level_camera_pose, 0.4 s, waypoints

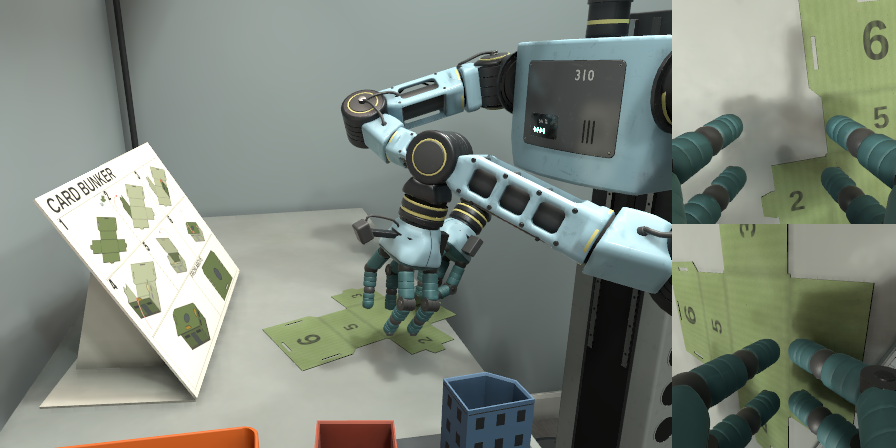R 131 373 822, -60 72 -35, 62 69 36, 4, tips 19 -10 131, 19 11 131, -19 11 131, -19 -11 131. L 69 332 662, -27 96 0, -38 -11 92, 49, tips 19 33 131, 19 -32 132, -19 -32 132, -19 32 132. Base. Camera 1204, -1 29 96, 100 2 0
R533593455440572465562569536004t500500500i500500500m500500500r500500500 L517583415473596500462489592049t500500500i500500500m500500500r500500500 B500500500

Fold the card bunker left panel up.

R533597455441572465562569537005t500500499 L517583415473596500462489592048
